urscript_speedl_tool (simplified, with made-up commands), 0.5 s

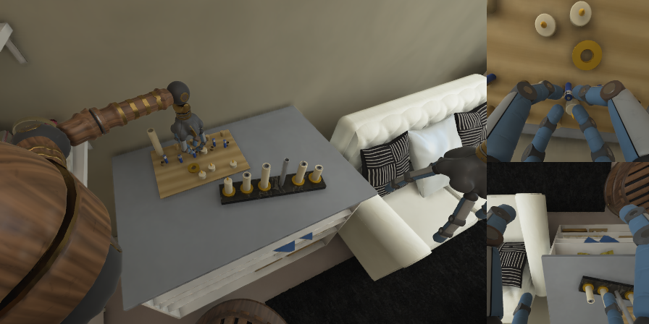R 520 527 303, 1 100 1, -93 1 38, 195, tips 0 -110 179, 109 0 179, 0 109 179, -109 0 179. L -233 730 694, 0 100 0, -23 0 -97, 27, tips 0 24 179, 23 0 179, 0 -23 179, -24 0 179. Base. Head 22 50. Camera 806, 0 77 64, 100 0 0

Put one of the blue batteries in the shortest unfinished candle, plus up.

right: speedl(in_tool([0.000, 0.000, 0.000, 0.00, 0.00, 0.00]), a=5)
right: rq_move(0)
right: set_thumb([0.000, 0.000, 0.000])
right: set_index([0.000, 0.000, 0.000])
right: set_middle([0.000, 0.000, 0.000])
right: set_ring([0.000, 0.000, 0.000])
left: speedl(in_tool([-0.001, 0.000, 0.034, 0.00, 0.00, 0.00]), a=5)
left: rq_move(240)
left: set_thumb([0.000, -0.018, 0.000])
left: set_index([-0.019, 0.000, 0.000])
left: set_middle([0.000, 0.017, 0.000])
left: set_ring([0.015, 0.000, 0.000])
set_base([0.000, 0.000, 0.000])
set_head([0.00, 0.00])
